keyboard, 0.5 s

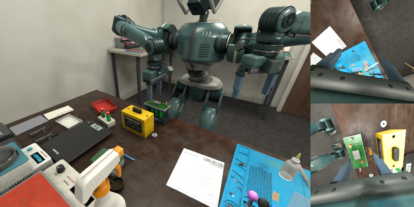R -3 296 622, -1 100 0, -57 -1 -82, 61. L 316 205 449, -1 100 0, 97 1 26, 110. Base. Camera 436, 0 48 88, 100 0 0

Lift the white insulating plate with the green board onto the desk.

R> d10 f5 w10 z7
